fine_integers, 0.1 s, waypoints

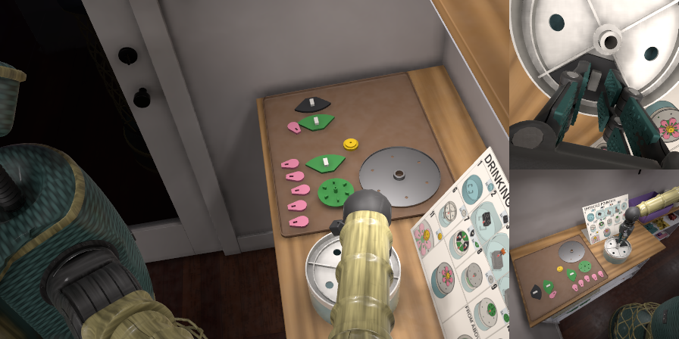R 512 -425 119, -1 1 -100, 98 -19 -1, 21. Base. Camera 90 -832 1142, 33 59 -74, 76 -63 -16
51227,-42464,11945,-24164,-19855,-53,2121,0,0,0

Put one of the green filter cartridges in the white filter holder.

52114,-41033,15785,-24169,-19863,-39,2124,-106,2,-3
